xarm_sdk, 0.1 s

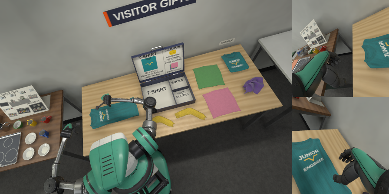R 582 -176 989, 0 0 -100, 100 -1 0, 56, tips 15 11 124, 21 82 125, 4 82 125, -13 83 121, -28 84 109. L 576 177 990, 1 -1 -100, -100 -1 -1, 56, tips 15 -11 124, 21 -82 125, 4 -82 125, -13 -83 121, -28 -85 109. Base. Camera -269 -167 2270, 44 -20 -87, -65 -75 -16
right.set_servo_cartesian([582.3, -175.5, 989.3, -180.0, -0.1, 89.5])
right.set_gripper_position(492)
right.move_thumb(15.1, 11.4, 124.1)
right.move_index(21.4, 81.6, 124.7)
right.move_middle(3.6, 82.4, 125.0)
right.move_ring(-12.8, 82.9, 121.4)
right.move_little(-27.9, 84.4, 109.2)
left.set_servo_cartesian([576.4, 176.5, 990.5, -179.7, -0.3, -89.7])
left.set_gripper_position(494)
left.move_thumb(14.8, -11.4, 124.4)
left.move_index(21.0, -82.0, 125.3)
left.move_middle(3.9, -82.1, 125.3)
left.move_ring(-12.9, -83.1, 121.2)
left.move_little(-27.6, -84.8, 109.1)
base.move(0.0, 0.0, 0.0)

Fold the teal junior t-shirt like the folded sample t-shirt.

right.set_servo_cartesian([587.9, -177.2, 988.9, -180.0, -0.3, 92.9])
right.set_gripper_position(493)
right.move_thumb(15.2, 11.7, 124.1)
right.move_index(21.3, 81.8, 124.7)
right.move_middle(3.7, 81.9, 124.9)
right.move_ring(-12.8, 82.5, 121.4)
right.move_little(-27.9, 84.6, 109.2)
left.set_servo_cartesian([570.1, 164.9, 990.0, -179.7, -0.3, -88.4])
left.set_gripper_position(496)
left.move_thumb(14.9, -11.4, 124.3)
left.move_index(21.0, -81.4, 125.3)
left.move_middle(3.9, -82.2, 125.3)
left.move_ring(-12.9, -83.3, 121.2)
base.move(0.0, -0.1, 0.0)
